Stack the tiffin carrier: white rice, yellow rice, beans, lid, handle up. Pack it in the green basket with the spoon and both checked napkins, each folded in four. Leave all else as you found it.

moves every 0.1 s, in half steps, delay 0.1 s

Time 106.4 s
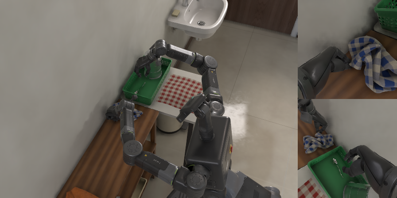C549 R489869626500600500400500496020t515529625i524564625m507564625r491540566l479539559e584852625 L448907572500600500582500443000t514459626i525450626m507450626r490460566l479461560e479855478

Lt501489497m500505498r500500497
Lr500500497l500500497
Lr500500497
Lr500499498l500499498
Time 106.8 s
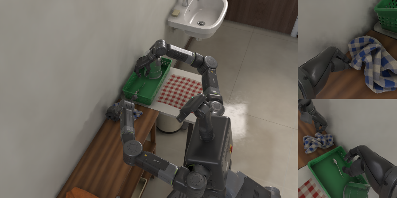C549 R489868626500600500400500496020t515529625i524564625m507564625r491540566l479539559e584852625 L448907572500600500582500443000t514458626i525451625m507451626r490460562l479461556e479855478

Lr500499498
Ll500499499
Lr499499499
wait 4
Rt500495500i500506500m500506500 L506492487
Rt500489500i500511500m500511500 L508482476r500499499
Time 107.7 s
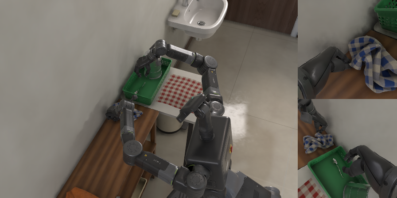C549 R489868626500600500400500496020t515529625i524564625m507564625r491540566l479539559e584852625 L448907572500600500582500443000t514458626i525451625m507451626r490459559l478460554e479855478

L512476462
L515476452
L517486441
L518494432
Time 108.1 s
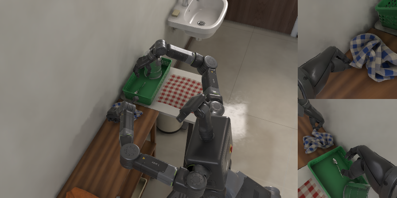C549 R489868626500600500400500496041t515519625i524574625m507575625r491540566l479539559e584852625 L451904565500600500582500443000t514458626i525451625m507451626r490458559l478460554e475853471

L520498425e478490427
L520496425
L521496424500504500500
L521498424499506498500
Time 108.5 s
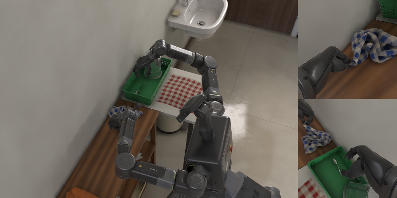C549 R489868626500600500400500496042t515518625i524575625m507575625r491540566l479539559e584851625 L454903551500600500582501443000t514458626i525451625m507451626r490458559l478460554e470851457

L524500425499508498500
L527500427499508498500e494496430
L529498428500512500500e498494429
L527496428500514500500e502496429
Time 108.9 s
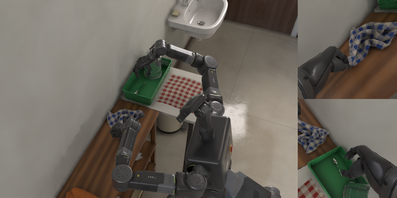C549 R489869626500600500400500496042t515518625i524575625m507575625r491540566l479539559e584852625 L459903536500600500579500439000t514458626i525451625m507451626r490458559l478460554e468851441

L528498426497514499500
L529498428499514498500
L530500430499514498500
L529500432500514500500
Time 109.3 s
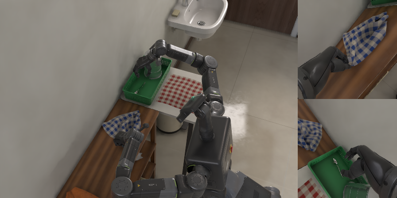C549 R489868626500600500400500496042t515518625i524575625m507575625r491540566l479539559e585851625 L465903521500600500573500431000t514458626i525451625m507451626r490458559l478460554e469851425

L530504442500510500500
L530506455500506500500
L528510466
L523510475e506498481
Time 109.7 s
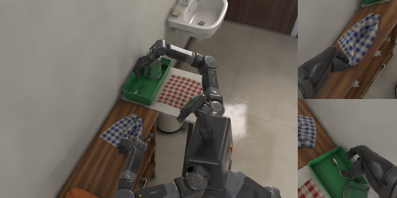C549 R489868625500600500400500496042t515518625i524575625m507575625r491540566l479539559e584851625 L471904509499600501568501426000t514458626i525451625m507451626r490458559l478460554e472852413

L514506484t501496498i499500500m500499499r500500502l501500501
Lt501508499i500488501m501487500r500500503l500500502
Lt501514499i500486500m500485500r500500504l501502503
L501498497t500518499i500481499m500484500r500499503l501502503
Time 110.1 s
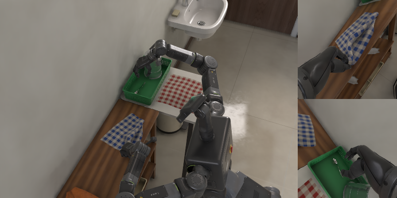C549 R489869626500600500400500496042t515518625i524575625m507575625r491540566l479539559e584852625 L474906506500600500567500426000t515459625i524448626m507447626r490458560l479460555e472852410

Lt500512499i499488499r500500502l501501503
Lm499495500r500500502
hold
Lr500501501l500500501
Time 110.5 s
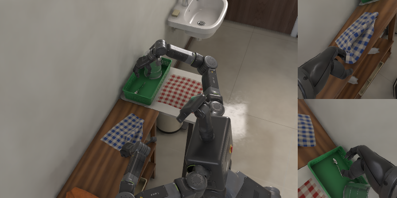C549 R489868626500600500400500496042t515518625i524575625m507575625r491540566l479539559e584852625 L474906506500600500567500426029t515475624i524431625m507432626r490458564l479461558e472852410

Lr500501501
hold
Lr500501501
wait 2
L501496497
L501482497
L501466497500502500500t500503500i500496500m500496499
L504448501500506500500t500506500i500494500m500494499
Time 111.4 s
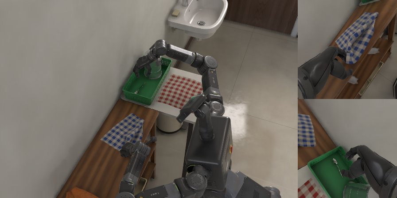C549 R489869626500600500400500496042t515518625i524575625m507575625r491540566l479539559e584852625 L474905506500600500567500426030t515476624i523431625m506431626r490460566l479461559e473851410

R501498496 L509440501500514500500m500494500
R495498487500494500500 L516446503500524500500
R489498474500486500500 L520458503500534500500
R479496459500478500500 L522466503500538500500
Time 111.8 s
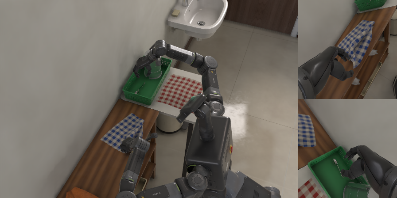C549 R489869625500600500400500495042t515518625i524575625m507575625r491540566l479539559e584851625 L475894507500600500560500420041t515481624i523425625m506425625r490460566l479461559e474846409

R469496445500470500500e465488498 L522470503500540500500
R464496436500466500500 L523470504500540500500
R466496436500464500500 L525470504502538499500
R467498438500464500500 L525470504500538500500e501492502
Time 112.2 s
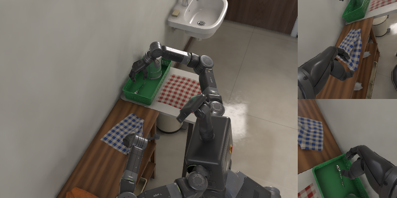C549 R483868615500600500403500475042t515518625i524575625m507575625r491540566l479539559e577850624 L480888508500600500535500406042t515482624i523425625m506425625r490460566l479461559e474845407

R467498438500464500500 L523470504500538500500e499492504
R467496438500466500500 L523468504500538500500e497496510
R467498439500468500500 L522472503499538498500e495500510
R473498450500474500500 L520476501500530500500
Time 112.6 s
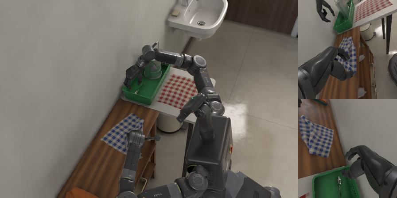C549 R476868602500600500412500452042t515518625i524575625m507575625r491540566l479539559e567849623 L484882509499600500509500400042t515482624i523425625m506424625r490460566l479461559e474844408

R483498464500480500500 L515482501502522499500
R493496481 L509488501502512499500
hold
hold
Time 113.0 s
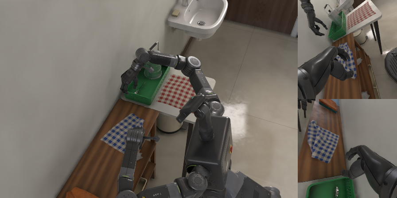C549 R472869595500600500420500440042t515518625i524575625m507575625r491540566l479539559e560848621 L487878510500600500492500400042t515482624i523425625m506424625r490460566l479461559e474844409

hold
hold
hold
L501500497
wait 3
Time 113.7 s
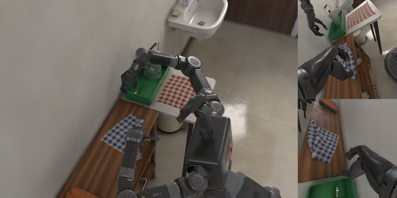C549 R472869595500600500420500440042t515518625i524575625m507575625r491540566l479539559e560848621 L487878510500600500492500400042t515482624i523425625m506424625r490460566l479461559e474844410

R496506489500498500500 L499504504498502501500
R489516474500496500500 L498512513498504501500
R477532453500492500500 L497522527500508500500
R469546437501490502500 L494530536502510499500
R465556426501488502500e458514485 L492536543500512500500
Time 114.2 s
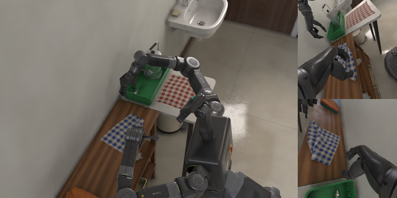C549 R469872590500600500422500437042t515518625i524575625m507575625r491540566l479539559e557850620 L487881513500600500489500401042t515482624i523425625m506424625r490460566l479461559e472845413

R463556422500488500500e453512481 L493536545500512500500
R462556420500486500500e447516477 L496536546501512502500
R463558422500486500500e446522475 L495538544501512502500
R462556424501488502500e447522472 L493536545500512500500
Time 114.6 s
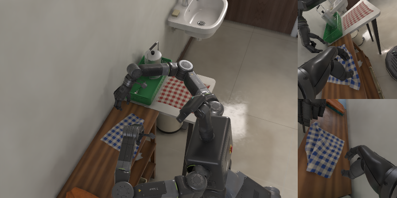C549 R461884575500600500428500431042t515518625i524575625m507575625r491540566l479539559e548853617 L485889522500600499480499402042t515482624i523425625m506424625r490460566l479461559e469849423

R466550429501490502500e451522471 L494534543502512499500
R475538443501492502500e461518476 L497526533503510501500
R484524463500494500500e474512482 L499516520
R493510481 L499506509500502500500
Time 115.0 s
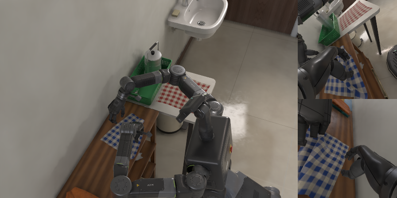C549 R454895561500600500434500425042t515518625i524575625m507575625r491540566l479539559e538857611 L484896531500600500472500404042t515482624i523425625m506424625r490460566l479461559e468854432

hold
hold
R502498499
hold
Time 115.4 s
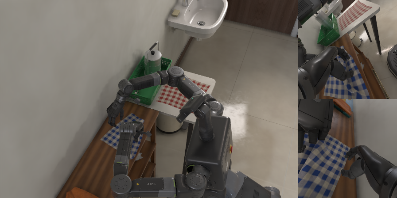C549 R453897559500600500435500424042t515518625i524575625m507575625r491540566l479539559e537857610 L483897533500600500471500404042t515482624i523425625m506424625r490460566l479461559e468855433

R502506499 L501506497
R502522499 L501520497
R502534499 L501532497
R502538499 L502536499
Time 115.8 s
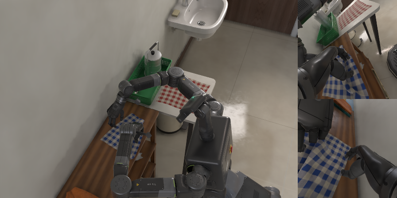C549 R453900559500600500435500424042t515518625i524575625m507575625r491540566l479539559e537859610 L483900533500600499471500404042t515482624i523425625m506424625r490460566l479461559e468856433

R501536497 L501536497
R501530497 L503532497
R501522497 L501522497
hold
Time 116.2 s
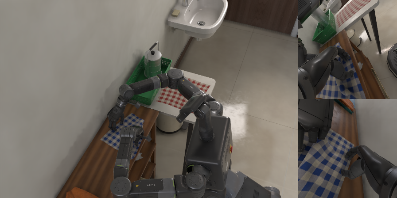C549 R453907559500600500435500424042t515518625i524575625m507575625r491540566l479539559e537862610 L483907533500600500471500404042t515482624i523425625m506425625r490460566l479461559e468860433

hold
R502506499500498500500i500501500 Lt500500501
Rt500506500i500495500m500496500 Lt500496500i501504500m500504500
R502504499500500500500
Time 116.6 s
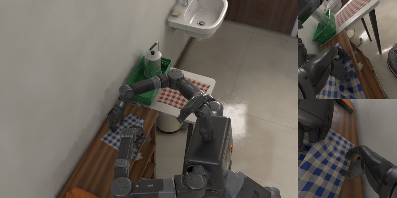C549 R453907559500600500435500424042t515518624i524575625m507575625r491540566l479539559e537863610 L483907533500600500471500404042t515482624i523425625m506425625r490460566l479461559e468861433

Rm500496500 Lt500495500m500505500
Rt500505500i500495500m500496500 Li500504500m500504500
Rt500505500i500495500m500496500 Lt500496500m500504500
Rt500506500i500495500m500496500 Lt500496500i500504500m500505500
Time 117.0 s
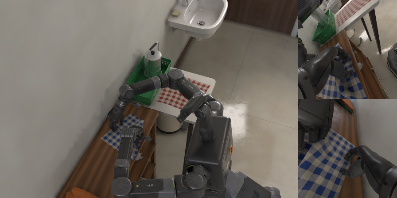C549 R453907559500600500435500424032t515522625i524568625m507569625r491540566l479539559e537863610 L483907533500600500471500404034t515479624i524430625m506431625r490460566l479461559e468861433

Rt500506499i500495500m500496500 Lt500495500i500504500m500504500
Rt500507499i500495500m500496500 Lm500504500
Ri500495500m500496500 Lt500495500i500504500m500505500
Rt500504500i500495500m500496500 Lt500495500i500504500
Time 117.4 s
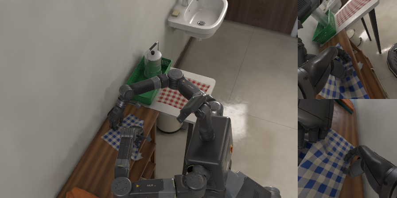C549 R453907559500600500435500424020t515528624i524562625m507564625r491540566l479539559e537863610 L483907532500600499471499404027t515477624i524434625m506436625r490460566l479461559e468860433

Rt500503500i500495500m500496500 Lt500494500i500504500m500505500
Rt500503500i500495500m500496500 Lt500494500i500504500m500505500
Rt500504500i500495500m500495500 Lt500494500i500504500m500505500
Rt500504500i500495500m500495500 Lt500493499i500504500m500505500
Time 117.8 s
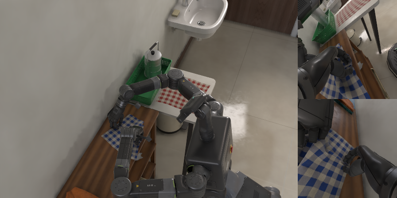C549 R453907559499600500435499424012t515531624i524557625m507559625r491540566l479539559e537863610 L483907532500600499471499404017t515473625i524439625m506442625r490460566l479461559e468860433

Rt500504500i500495500m500495500 Lt500493499i500504500m500505500
Rt500504500i500495500m500495500 Lt500493500i500504500m500505500
Rt500504500i500495499m500495500 Li500504500m500505500
Rt500504500i499495499m500495500 Lt501495500i500504500m500505500
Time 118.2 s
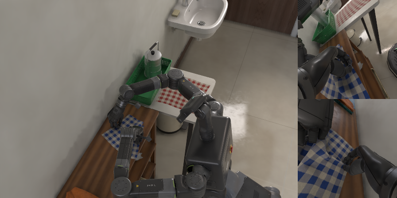C549 R453907559499600500435499424001t515536624i524551626m507553625r491540566l479539559e537863610 L483907533500600500471500404006t514467625i524445625m506448625r490460566l479461559e468860433

Rt500505500m500495500 Lt501493500i500504501m500505500
Rt500505500m500495500 Lt501492499i500505500
Rt501505499m499497499 Lt501498499i499506499
Rt501509497i499496498m499496497r500500497l500500498 Lt501492498i499504499m500504498
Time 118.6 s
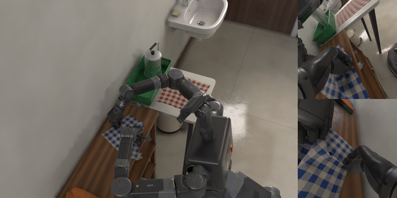C549 R453907559499600500435499424000t515536625i524549625m507550626r491540566l479539559e537863610 L483907532500600500471500404000t514465626i525449626m506451626r490460566l479461559e468860433

Rm499495497 Lt501489497i498504498m500505497r500500497l500499498
Rl500500497 Ll501500497
Rr499500497 Li499503499m499504498r500500497l501500497
Rl500500498 Lr500500497l501500498
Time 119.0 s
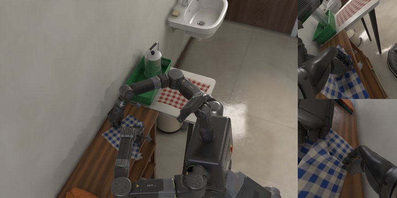C549 R453907559499600500435500424000t514537625i524548625m507550626r491540563l479539557e537863610 L483907533500600500471500404000t515465625i524450625m507452626r490460563l479461557e468860433

Rr500500497l500501498 Lr500500497l500499498
Rr500501498
Rl500501498 Lr500499498l500499499
Rr500501499 Ll500499499
Rr500501499
Lr500499499
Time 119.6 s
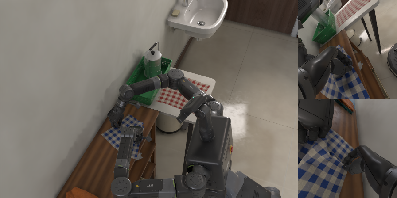C549 R453907559499600500435500424000t514537625i524548625m507550626r490542559l478540553e537863610 L483907532500600500471500404000t515465625i524450626m506452626r490459559l479459554e468860433

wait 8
R495490498 L508492499e499490498
R489474493 L516474498
R480448486e477472485 L526450497
R479432482500498500500 L531432493
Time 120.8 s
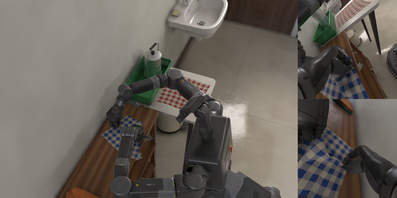C549 R451904559500600500435500424000t514537625i524548625m507550626r490542559l478540553e536862610 L485904533500600499471499404000t515464625i524450626m506452626r490458559l479459554e468858433

R479424482500492500500 L531424493501502502500
R480424486500486500500 L528424494500504500500
R483426487500482500500 L523426498500506500500e503462508
R483424489500478500500 L518426498500508500500e505460507
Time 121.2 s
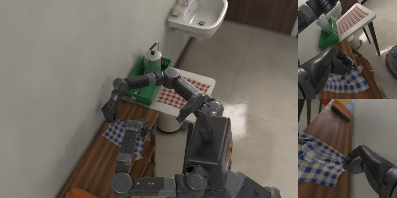C549 R446889556500600500440500420000t514537625i524548625m507550626r490542559l478540553e530856605 L491889532500600500470500405000t515464625i524450626m506452626r490458559l479459554e468851433

R488424490500474500500 L518424498500510500500
R490424491500472500500 L516424498500510500500
R493438492500476500500 L514438497499508498500
R494456494500482500500 L509456497499506498500
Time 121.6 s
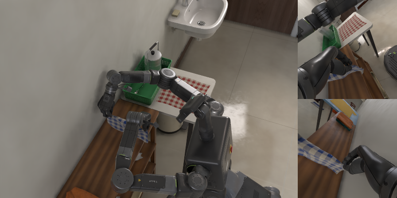C549 R443874554500600499456499410000t514537625i524548625m507550626r490542559l478540553e523849597 L494874531499600500463500407000t515464625i524450626m506452626r490458559l479459554e469843435

R497488497 L506488498
R500518500 L504518501
R502544506501500502500e507520512 L504544505498500501500
R506556511497500503500 L506556511496500501500
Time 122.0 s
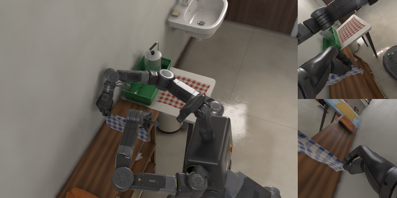C549 R442873554500600499461499408000t514537625i524548625m507550626r490542559l478540553e520847593 L495873531500600499462500408000t515464625i524450626m506452626r490458559l479459554e469842436

R512558521491500503500 L510558522493500505500e498512530
R515554531487500505500 L515554531489500506500e501502544
R518550538487500505500 L517550536488500507500
R519546540486500507500 L519548540486500507500
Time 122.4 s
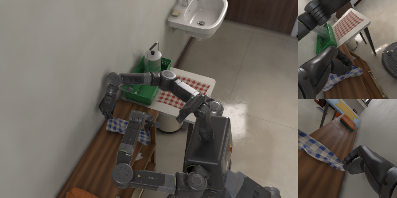C549 R444885558497600493462493408000t514537625i524548625m507550626r490542559l478540553e525855600 L497885536497600493462493408000t515464625i524450626m506452626r490458559l479459554e469844442

R519546542486500507500 L519546542485500505500
R521542546485500505500 L521542546485500505500
R521540548485500505500 L521538548488500507500
R522536549487500505500e532530523 L523536547488500507500
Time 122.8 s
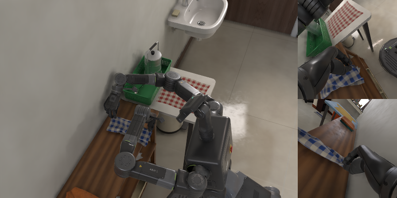C549 R448895567493598483462481409000t514537625i524548625m507550626r490542559l478540553e532864606 L501895545493598482462481410000t515464625i524450626m506452626r490458559l479459554e471845456

R521536548487500505500e530526519 L523534547488500507500e527500573
R521534546487500505500 L521534546488500507500e530500572
R519528540489500504500 L519528542489500506500
R517524536491500503500 L517524534493500505500
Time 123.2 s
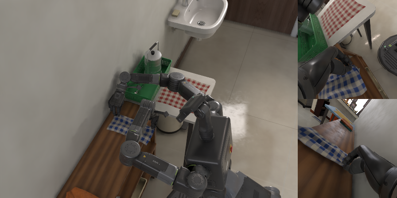C549 R452902577489596473463471412000t514537625i524548625m507550626r490542559l478540553e539870611 L505902555489596473463471412000t515464625i524450626m506452626r490458559l479459554e476845471

R514520527492500503500 L514518527495500504500
R513514523495500504500m499496498 L510514522494500502500
R509506512t501505498i499501500m500500499r500500501l501500501 L509508512496500501500t501494498i500499500m500500499r500501501l500500501
Rt501498499i500509501m500508499r500500502l501498503 Lt500501499i501489502m501491500r500502503l501501504
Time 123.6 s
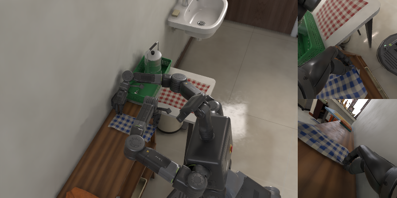C549 R455906583486594469464466413000t514537625i524548625m506550626r490542559l478540553e542873612 L507906561487594468464466413000t515464625i524450626m506452626r490458559l478459554e481847481

R501498497t501492500i500514501m500514500r500497504l500499506 L501498497t500506499i500488500m500485499r500502504l500501503
Rt500491500i500514500m500513500r500497504l500499505 Lt500508500i500486500m500485500r500502504l500500503
R501498497r500498503 Li499494499m500491500r500500502l500500502
Rt500494501r500500502 Lm500497500r500500502
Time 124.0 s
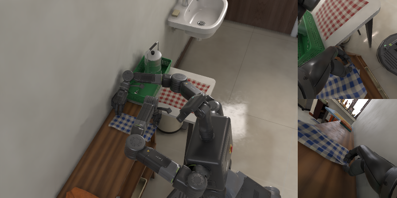C549 R455906583486594469464466413015t515533624i524562625m506563625r490539564l479539559e543874612 L507906561487594468464466413018t515469624i524436626m506437625r490461564l478460558e482847482

Rt500495501i500501500r500501501
Rt500494501r500501501 Lr500500502l500501501
Rr500501501 Lr500499501
Rt500494501
Rt500493501
R502498499t500493502 L502496499
R504486505 L504482505
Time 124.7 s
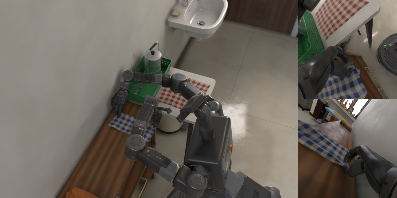C549 R455906583486594469464466413019t515530624i524564625m506565625r490540566l479539559e543874612 L507906561487594468464466413020t515471625i524436626m506435625r490460566l478461559e482847482

R508470510t499489501i500504500m500504500 L505468509t500502500i500498500m500498500
R511454513505506496500t500487500i500510500m500509500 L501454496t500507500i500492500m500492500
R513446508512514491500t500491499i500512500m500512500 L495448474t500512500i500487500m500488500
R514450497519520489500t500496499 L485452446m500490500e479468454
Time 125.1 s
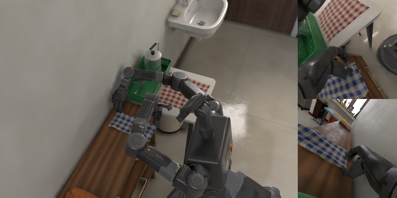C549 R456900586487595471461468414038t515518625i524571625m506571625r490540566l479539559e544871613 L508900561487594468464466413029t515475625i524431626m506431625r490460566l478461559e483845482

R512458487525524487500 L476460428
R512464485526526484500 L470466417
R510466486524528485500 L470466417500498500500
R512470485521532486500e512460509 L465466415504492499500
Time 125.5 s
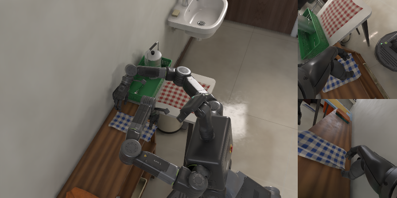C549 R459892585494599489444488418046t515516624i524577625m506577625r490540566l479539559e547863616 L502892547487594469464466413045t515483625i524423626m506423625r490460566l478461559e477839470

R517476483516536490500 L460466412508484499500e473488397
R519484482509538495500 L456468414513476500500e479488384
R520490480505538496500 L455468416516470498500e488490379
R522496479501540497500 L453472417518466498500
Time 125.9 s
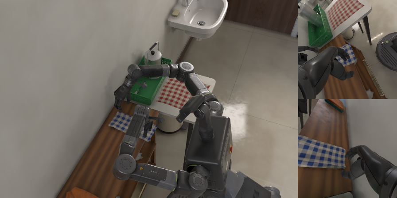C549 R462888582499600500424499435046t515516624i524577625m506577625r490540566l479539559e551857618 L494886530491596474476473407045t515483625i524423626m506423625r490460566l478461559e471837448

R520498478500540500500 L451474418520466497500
R520498478500540500500 L451472418520466497500
R520498480500540500500 L453474417518466498500
R520498478500542500500 L454474421517464500500
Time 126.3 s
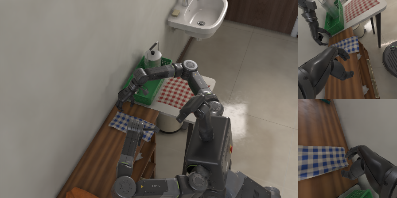C549 R466889578500600500409500458046t515516624i524577625m506577625r490540566l479539559e557855620 L484880514497599487499487401045t515483625i524423626m506423625r490460566l478461559e471838422

R519502476500542500500 L456478425515464501500e533510403
R518506474500540500500 L458480430513462500500e537502414
R518506472500540500500 L460484436508462499500
R516508473500540500500 L462486443506462500500
